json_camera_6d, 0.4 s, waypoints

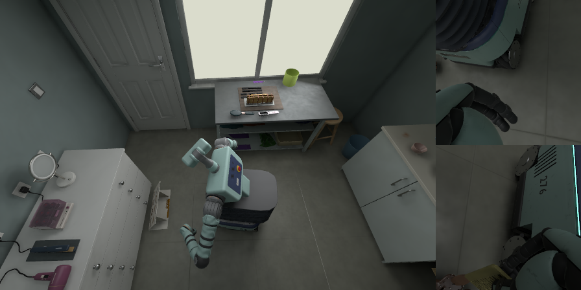R 29 334 1962, -32 43 85, 70 71 -9, 0, tips 12 33 104, 18 44 105, 4 46 105. L -217 754 1490, -27 83 50, -58 28 -77, 30, tips 13 -18 104, 18 -60 105, 3 -61 105. Base. Camera 1996, -4 -57 -82
{"right": {"position": [0.029, 0.334, 1.962], "rotation": [0.639, -0.561, 0.527, 0.698, 0.710, -0.091], "gripper": 0.000, "thumb": [0.012, 0.033, 0.104], "index": [0.018, 0.044, 0.105], "middle": [0.004, 0.046, 0.105]}, "left": {"position": [-0.217, 0.754, 1.490], "rotation": [0.773, 0.490, -0.403, -0.576, 0.277, -0.769], "gripper": 0.030, "thumb": [0.013, -0.018, 0.104], "index": [0.018, -0.060, 0.105], "middle": [0.003, -0.061, 0.105]}, "base": [0.000, 0.000, 0.000]}

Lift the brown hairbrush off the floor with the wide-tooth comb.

{"right": {"position": [0.027, 0.328, 1.956], "rotation": [0.639, -0.560, 0.527, 0.698, 0.711, -0.090], "gripper": 0.000, "thumb": [0.014, 0.042, 0.101], "index": [0.017, 0.038, 0.103], "middle": [0.004, 0.045, 0.105]}, "left": {"position": [-0.216, 0.753, 1.490], "rotation": [0.773, 0.490, -0.403, -0.576, 0.277, -0.769], "gripper": 0.031, "thumb": [0.013, -0.017, 0.104], "index": [0.018, -0.060, 0.105], "middle": [0.003, -0.061, 0.105]}, "base": [0.000, 0.000, 0.000]}
